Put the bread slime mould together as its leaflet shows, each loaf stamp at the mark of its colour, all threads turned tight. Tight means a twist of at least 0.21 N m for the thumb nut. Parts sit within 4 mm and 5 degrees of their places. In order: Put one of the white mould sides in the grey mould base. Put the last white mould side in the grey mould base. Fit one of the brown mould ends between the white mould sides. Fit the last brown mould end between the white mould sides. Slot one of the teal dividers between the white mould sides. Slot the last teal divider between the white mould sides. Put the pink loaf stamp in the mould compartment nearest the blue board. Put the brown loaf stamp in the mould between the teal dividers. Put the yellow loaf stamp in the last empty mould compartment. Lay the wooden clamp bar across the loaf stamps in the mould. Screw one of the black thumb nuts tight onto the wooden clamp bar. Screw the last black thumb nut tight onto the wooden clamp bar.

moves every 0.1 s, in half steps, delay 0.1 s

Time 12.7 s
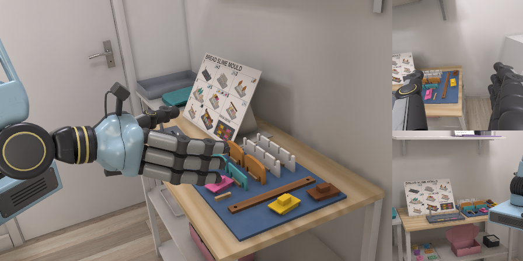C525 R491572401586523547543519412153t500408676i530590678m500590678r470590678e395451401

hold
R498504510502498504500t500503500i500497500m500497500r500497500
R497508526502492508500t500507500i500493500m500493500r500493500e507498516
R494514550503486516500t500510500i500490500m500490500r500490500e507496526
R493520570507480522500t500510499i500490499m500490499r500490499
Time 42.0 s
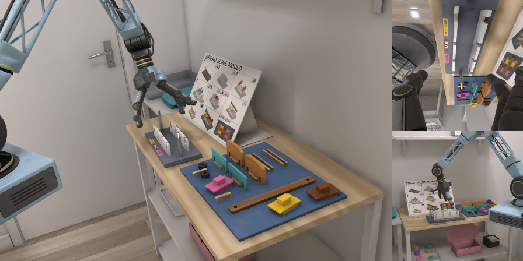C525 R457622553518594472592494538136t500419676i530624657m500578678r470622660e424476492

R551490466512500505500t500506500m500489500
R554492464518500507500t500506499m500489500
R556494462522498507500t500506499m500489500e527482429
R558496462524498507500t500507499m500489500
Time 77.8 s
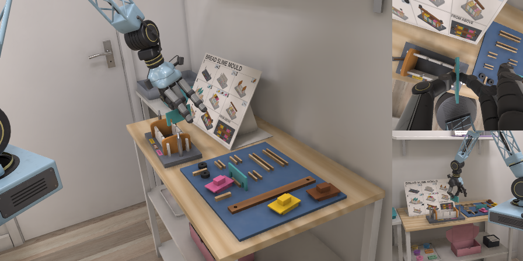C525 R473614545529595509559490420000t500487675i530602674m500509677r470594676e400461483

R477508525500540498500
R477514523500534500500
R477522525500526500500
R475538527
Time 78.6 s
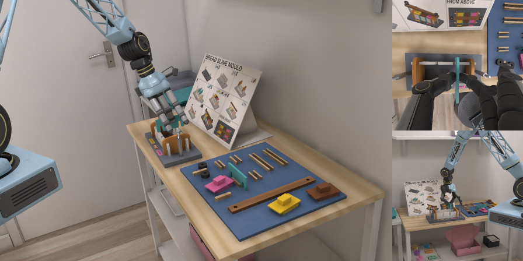C525 R464626555531595499532489406000t500487675i530602674m500509677r470594676e389470503

R500508498
hold
hold
R500504502
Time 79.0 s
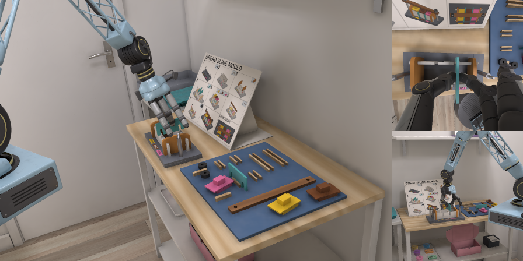C525 R464628555531595499532489406000t500487675i530602674m500509677r470594676e390472506

R500508502502500502500
R500516502
R502522500
R500528500
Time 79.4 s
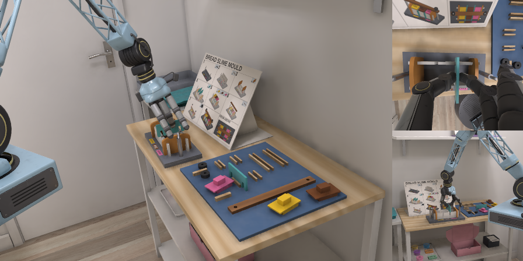C525 R464631555530595500532490406000t500487675i530602674m500509677r470594676e391472506

R500528500
R500520498
hold
hold
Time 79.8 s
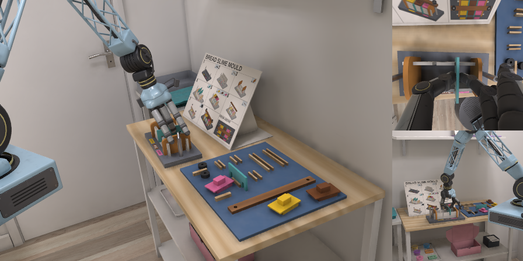C525 R464636555530595500532490406000t500487675i530602674m500509677r470594676e392475510

hold
R502502500
R502508500
R502516500
R500524500
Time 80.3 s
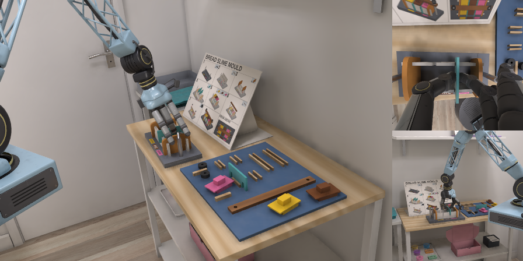C525 R464637555530595500532490406000t500487675i530602674m500509677r470594676e392476510

R500526500
R500524500e509514514
R500518500e508510510
R500514500e506508508
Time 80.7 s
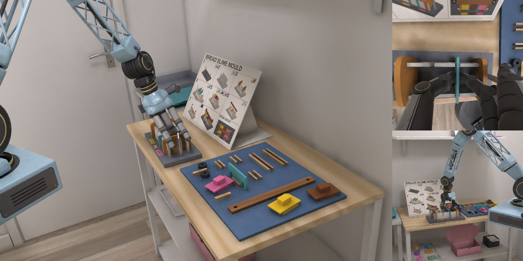C525 R464642555530595500532490406000t500487675i530602674m500509677r470594676e394479513

Re502506504
hold
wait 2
R500500500t500512495i500503498m500480491
R500498500t500499500i500501500m500499500
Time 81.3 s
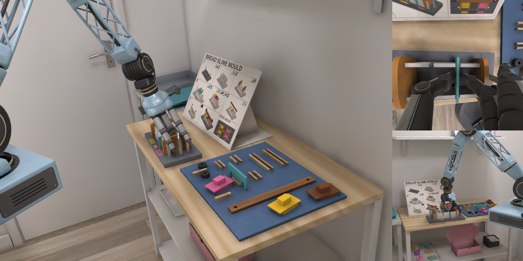C525 R464642555530595500532490406000t500487675i530601674m500510677r470594676e394480514

Rm500501500
hold
Rt500500499m500500499
Rt500499500m500501500r500502499
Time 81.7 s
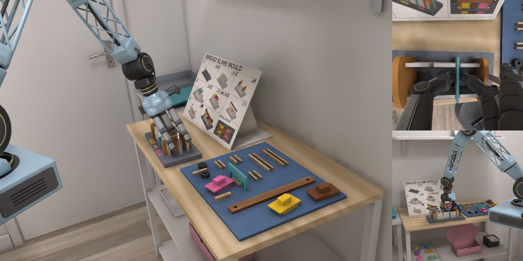C525 R464642555530595500532490406004t500485675i530602674m500512678r470594676e394480514

Rt500495500i500505497m500506500r500507497
Rt500491500i500513491m500509500r500516491
Rt500493500i500515489m500507500r500517490
Rt500497500i500510493r500516490
Rt500500501i500511491r500513491
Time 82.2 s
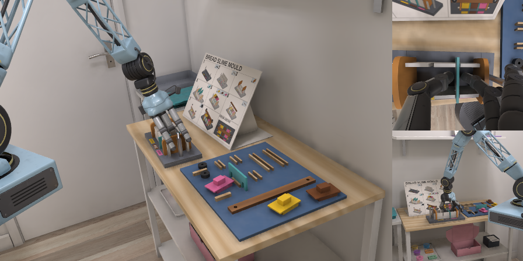C525 R464642555530595500532490406018t500478675i530612667m500519678r470608669e394480514

R500490500t500499500i500508493m500502500r500510492
R500472498t500499500r500508494
R504446492t500499500i500503497
R513422481
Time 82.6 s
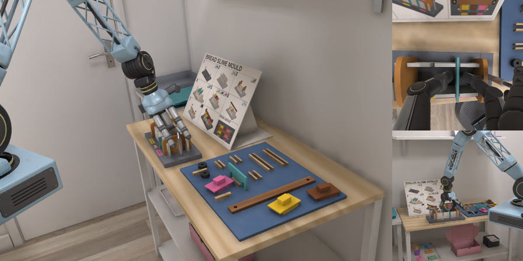C525 R464640555530595500532490406021t500477675i530623658m500521678r470622659e394478512

R523420471498496502500i500501499
R528442463494484504500
R530470463492474508500e551474442
R530486465490468510500
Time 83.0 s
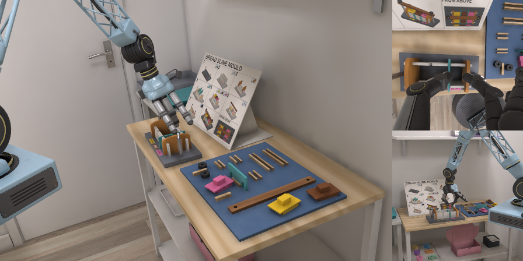C525 R468626550529596500536489408022t500477675i530624657m500522678r470625657e394469501

R532492461489464512500
R534498455489462512500
R538502450489464512500
R542506446489464512500
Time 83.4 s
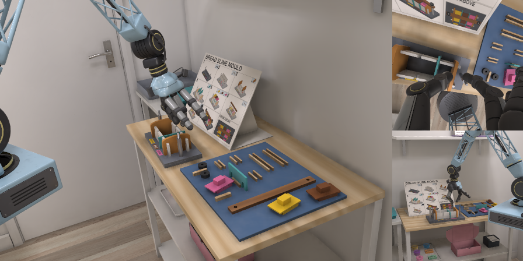C525 R474624542522597499559486420022t500477675i530624657m500522678r470624657e406467491

R542506446489464512500
R544506444489464512500
R544506444489464512500
R544508444489464512500
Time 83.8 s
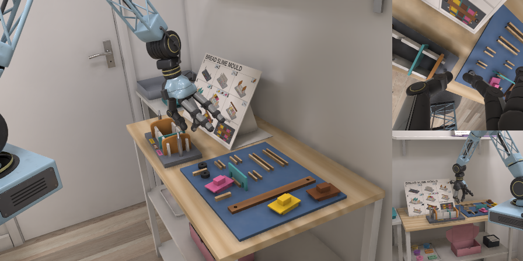C525 R482625531515599497578486439022t500477675i530624657m500522678r470624657e418467483

R542508444490464510500
R542506446488464507500
R542506446486464503500e535510475
R540508446486464501500e529510481
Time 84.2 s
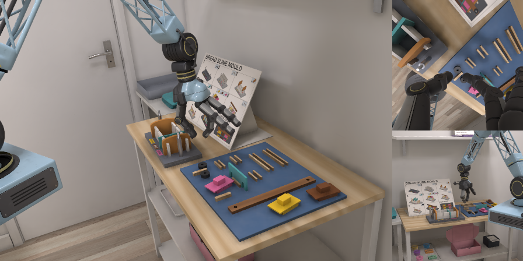C525 R491626519509599492592488463022t500477675i530624657m500522678r470624657e427469476

R542508444486464499500e523508485
R540506446484464499500
R540506448484464499500
R540506446484464499500
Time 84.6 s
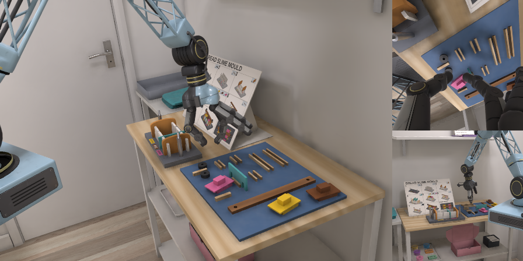C525 R499628508512598485599487489022t500477675i530624657m500522678r470624657e433471473

R540508446484462499500
R536508451484462499500
R532508457484464499500
R526506463486464499500
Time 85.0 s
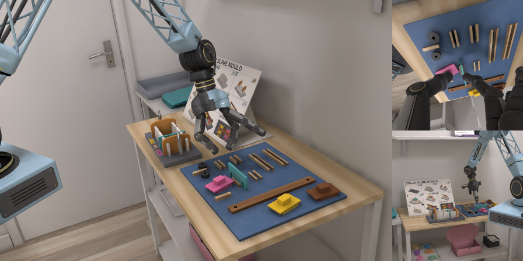C525 R508630497516596478598487517022t500477675i530624657m500522678r470624657e436473471

R523508467486468499500
R526512465488474497500
R528520465492484498500
R521528469
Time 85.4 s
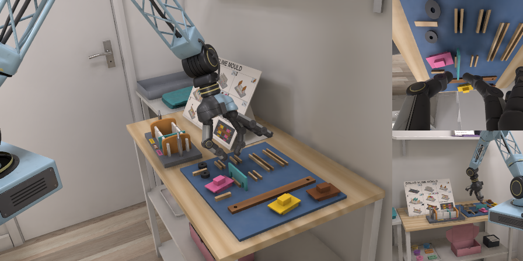C525 R513631489522594473591490540022t500477675i530624657m500522678r470624657e438474471

R515526479500498500500
hold
hold
hold
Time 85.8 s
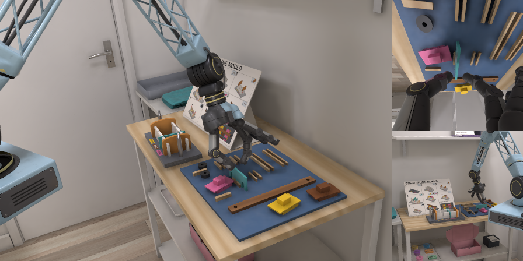C525 R517636485523594473590490543022t500477675i530624657m500522678r470624657e441477471

hold
R502514498e512510501
R504528498500502500500e520518507
R504540498e521524513
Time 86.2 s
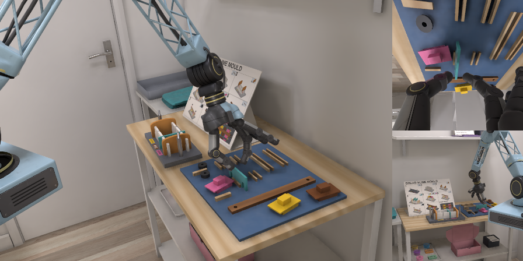C525 R517636485523593473590490543022t500477675i530624657m500522678r470624657e442477471

R502538500
R498528500
R500516500
R498508500
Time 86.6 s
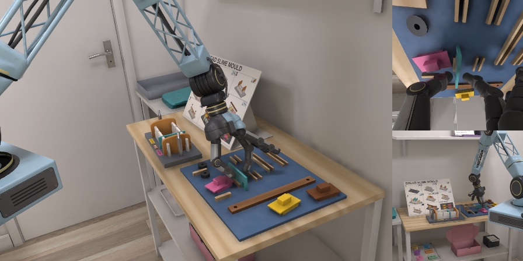C525 R517644485523593473590490542022t500477675i530624657m500522678r470624657e445482474

hold
hold
hold
Rt500503500m500497500
Rt500504500m500496500
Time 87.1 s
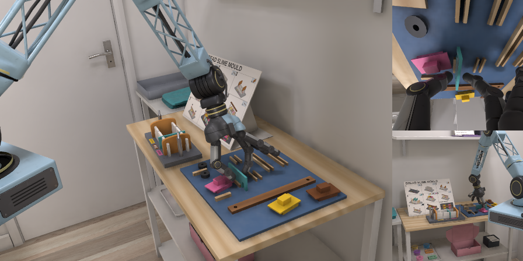C525 R517645485523593473590490542022t500477675i530624657m500522678r470624657e446482475

Rm500496500
Rt500504500m500496500
Rt500504500m500496500
Rt500504500m500496500
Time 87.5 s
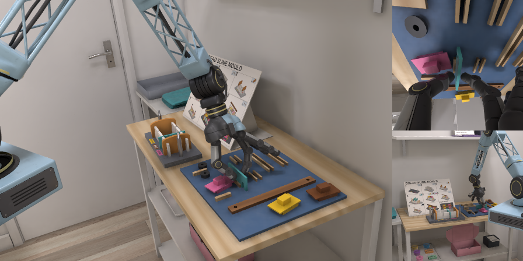C525 R517645485523593473590490542013t500481675i530624657m500517678r470624657e446482475

Rt500504500m500496500
Rt500504500m500496500
Rt500504500m500496500
Rt500501500m500499500
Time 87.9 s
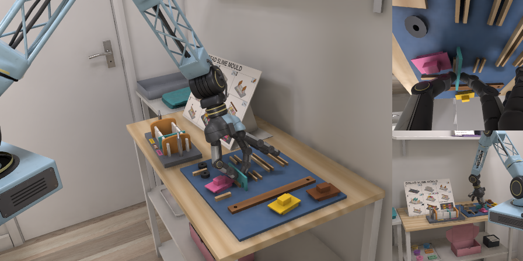C525 R517645485523593473590490542004t500486676i530624657m500513678r470624657e446482475

Rt500508497i500497503m500486494r500498501
Rt500517491i500494505m500473485r500495504
Rt500524487i500493506m500463478r500493506
Ri500492506r500492506
Rt500523488i500492506r500492506
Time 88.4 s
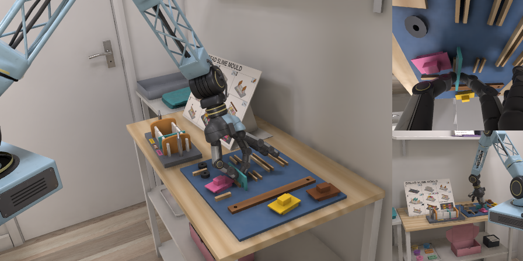C525 R517645485523593473590490542000t500488675i530619661m500510677r470620661e446482475

Ri500492506r500492506
Ri500492505r500492505
Ri500492505r500492505
Ri500492505r500492505
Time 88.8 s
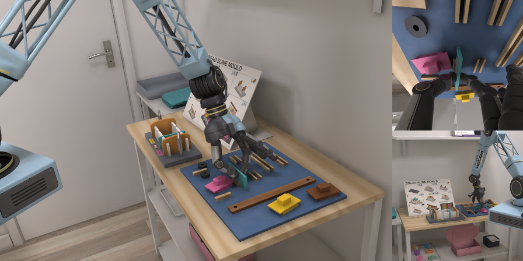C525 R517645485523593473590490542000t500488675i530610668m500510677r470610668e446482475

R500488500i500492505r500492505
R500468502i500492504r500492504
R494440510
R485416521
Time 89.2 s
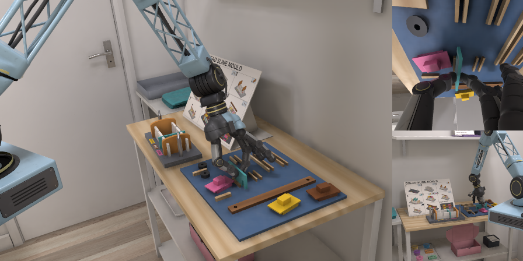C525 R517642485523593473590490542000t500488675i530600674m500510677r470600674e444481474

R474408537500498500500i500497501r500497501
R464416553500494500500
R460436556498484500500
R462458550498472502500e465472486
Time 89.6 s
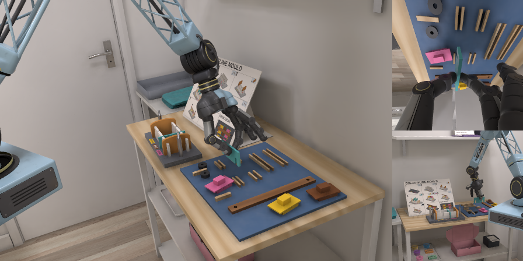C525 R512625492524593474589489544000t500488675i530595676m500510677r470595676e434471470

R466472545500462502500
R468478545500460502500
R462480552500458500500
R457482558500460500500
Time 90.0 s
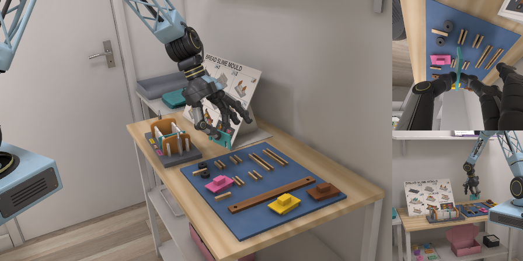C525 R505618502529594480576490564000t500488675i530595676m500510677r470595676e427466467

R455486562502460500500
R451490568502460502500
R449492572500460500500
R447492574500460500500
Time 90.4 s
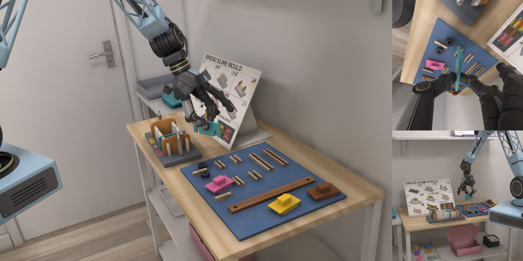C525 R496615515534594489555490583000t500488675i530595676m500510677r470595676e421462467

R447494576500458500500
R447492576502458502500e492496502
R447494576502460502500e496498500
R449494572500460500500e498500502
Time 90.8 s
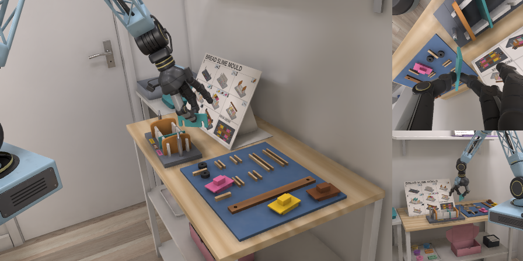C525 R485614530535594499528490595000t500488675i530595676m500510677r470595676e417461469

R451498570500460500500
R455500564500458502500
R459502558502460502500
R464504553502460500500
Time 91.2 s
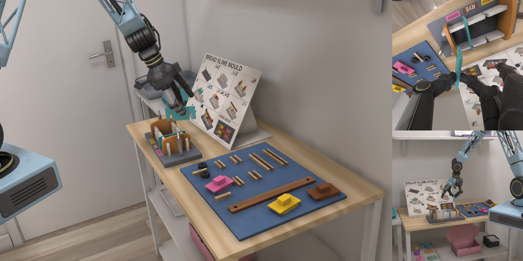C525 R475613545534594509500491600000t500488675i530595676m500510677r470595676e417462470

R466508549502460500500
R470510545500460502500
R470514543500466502500
R470520545502478500500
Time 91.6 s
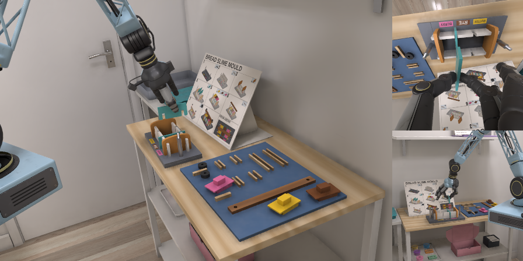C525 R468615556529594518472490595000t500488675i530595676m500510677r470595676e420463471

R466532547502490500500
R468546545
R476552535
R485550521
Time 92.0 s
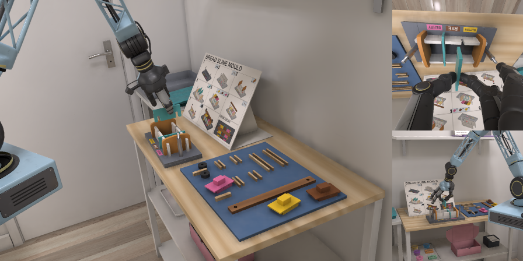C525 R462621565527594521462490592000t500488675i530595676m500510677r470595676e422467478

R494534508
R498516500
hold
hold
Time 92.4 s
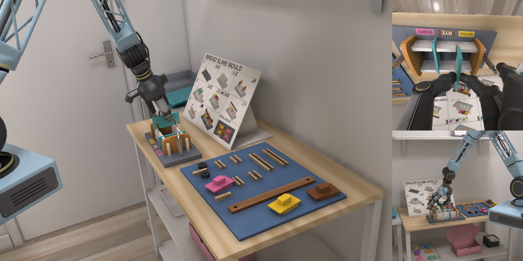C525 R460629568527594521462490592000t500488675i530595676m500510677r470595676e421471486

hold
R500504500500498500500
R500510500
R500520500e508510510
R500524500
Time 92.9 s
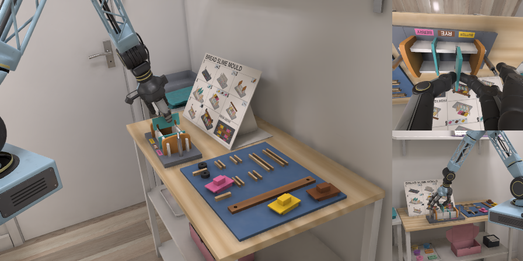C525 R460630568527594522462490592000t500488675i530595676m500510677r470595676e422471486

R500528500
R500526500
R498518500
R500508498
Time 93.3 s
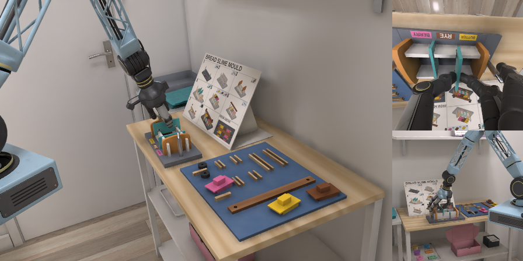C525 R460635568527594522462490592000t500488675i530595676m500510677r470595676e422474490

hold
hold
R500504500
R500508500
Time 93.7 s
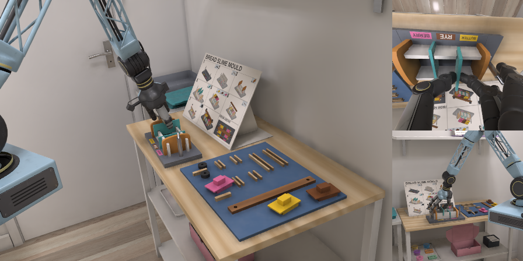C525 R460636568527594522462490592000t500488675i530595676m500510677r470595676e422474491

R500516500498498500500
R500522500
R500526500
R500524500
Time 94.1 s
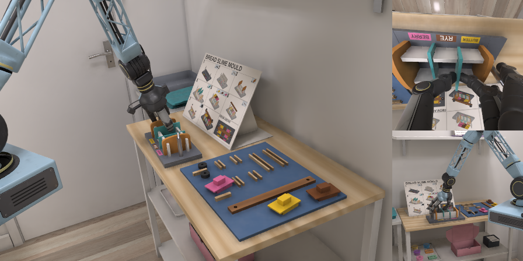C525 R460640568527594521461491592000t500488675i530595676m500510677r470595676e422476493

R500518500
R500512500
R500506500
hold
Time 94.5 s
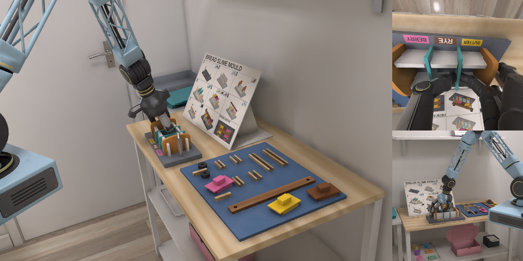C525 R460643568527594521461491592000t500488675i530595676m500510677r470595676e422478497

hold
R500500500t500518492m500473486
R500498500t500506497m500490496
Rt500499500m500499500
Rm500501500
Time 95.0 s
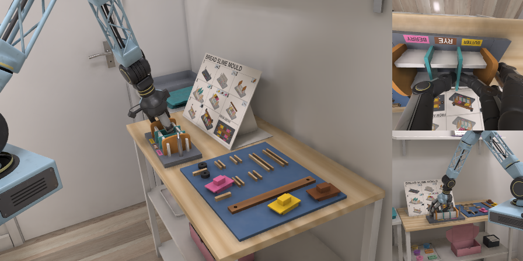C525 R460643568527594521461491592001t500487675i530595676m500511677r470595676e421478497

hold
Rt500500499m500500499
Rt500497499m500502499
Rt500493500i500510495m500506500r500510495
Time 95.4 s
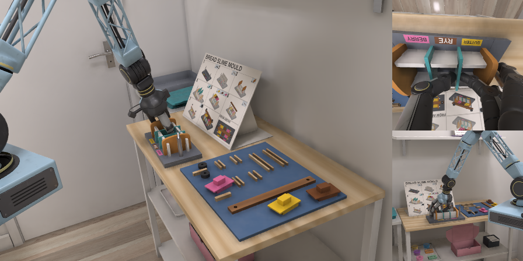C525 R460643568527594521461491592004t500485675i530595676m500513677r470595676e422478497

Rt500491501i500519489m500508501r500519489
Rt500495501i500520488m500505501r500520488
R500496500t500497501i500518488r500518488
R500480498t500495501i500512491m500504500r500511492
